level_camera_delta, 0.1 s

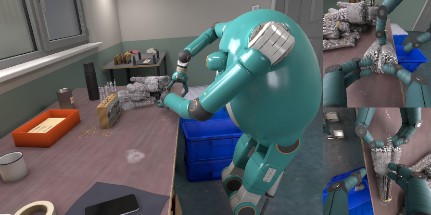R 48 455 1401, -27 96 -3, -95 -26 16, 49, tips 0 -33 146, 12 32 147, -12 32 147. L 2 486 1353, 1 45 89, 100 1 -2, 20, tips 0 19 130, 12 -17 131, -12 -18 131. Base. Camera 1273, -3 35 94, 100 8 0

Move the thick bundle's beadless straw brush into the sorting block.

R500500498500500500501t500500500i500500500m500500500 L500500500t500501500i500500500m500500500 B500500500
